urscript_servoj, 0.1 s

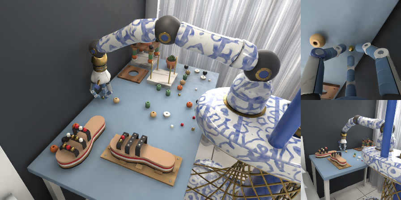R joints -13 71 -12 52 14 58 6, 679 82 806, 1 0 -100, 100 -8 1, 24, tips 0 -20 146, 18 10 147, -18 10 147. Torso joints 564. Base. Camera 145 742 1490, 29 -70 -65, -90 -43 6
servoj([-0.2244, 1.2467, -0.2174, 0.9003, 0.2415, 1.0087, 0.1072])
rq_move(212)
set_thumb([0.000, -0.020, 0.146])
set_index([0.018, 0.010, 0.147])
set_middle([-0.018, 0.010, 0.147])
set_torso([0.564])
set_base([0.000, 0.000, 0.0000])

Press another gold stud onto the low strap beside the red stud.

servoj([-0.2214, 1.2768, -0.2142, 0.8808, 0.2427, 0.9957, 0.1088])
set_base([0.000, 0.000, 0.0005])
